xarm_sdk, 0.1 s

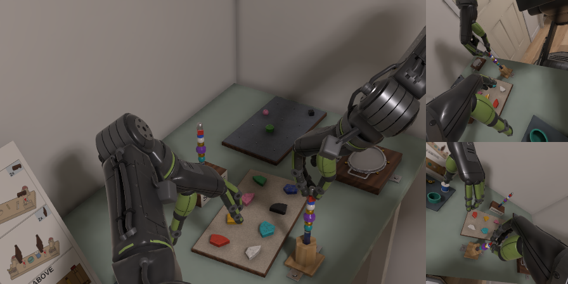R 409 -70 171, -1 1 -100, 99 -13 -1, 3, tips 15 37 124, 24 55 125, 6 55 124, -10 43 57, -22 42 52. L 517 81 137, -2 0 -100, 42 91 -1, 96, tips 15 12 123, 21 -106 124, 4 -106 125, -13 -107 122, -28 -104 102. Base. Camera 52 590 789, 54 -62 -57, -77 -64 -3
right.set_servo_cartesian([408.8, -70.1, 170.9, -179.3, -0.4, 82.5])
right.set_gripper_position(25)
right.move_thumb(15.4, 37.5, 124.1)
right.move_index(24.3, 55.0, 125.2)
right.move_middle(5.8, 55.5, 124.5)
right.move_ring(-9.8, 42.5, 56.9)
right.move_little(-22.0, 41.7, 51.7)
left.set_servo_cartesian([516.9, 81.5, 136.8, -179.5, -1.0, 155.2])
left.set_gripper_position(850)
left.move_thumb(15.1, 12.0, 123.1)
left.move_index(21.1, -105.7, 124.2)
left.move_middle(4.0, -106.2, 125.3)
left.move_ring(-12.5, -106.9, 121.6)
left.move_little(-28.1, -104.4, 102.2)
base.move(0.0, 0.0, 0.0)

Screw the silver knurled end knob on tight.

right.set_servo_cartesian([408.5, -70.5, 170.1, -178.9, -0.3, 56.4])
right.set_gripper_position(0)
right.move_thumb(15.9, 41.5, 122.8)
right.move_index(23.5, 52.1, 124.2)
right.move_middle(5.8, 52.8, 123.5)
right.move_ring(-9.9, 42.6, 58.0)
right.move_little(-21.3, 41.2, 52.4)
left.set_servo_cartesian([517.0, 81.6, 136.7, -179.5, -1.0, 155.2])
base.move(-0.1, 0.0, 0.0)
